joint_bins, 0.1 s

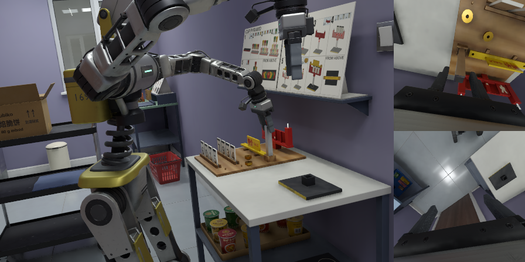R joints 122 34 -110 71 -65 98 -146, 516 -230 407, 0 0 -100, 0 100 0, 110. L joints 95 68 -112 101 74 -65 64, 467 385 147, 23 11 -97, -44 90 0, 48. Torso joints 463. Base. Camera 433 -1058 465, -17 96 -20, 98 15 -11

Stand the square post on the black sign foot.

128 128 128 128 128 128 128 255 128 128 128 128 128 128 128 19 128 128 128 128
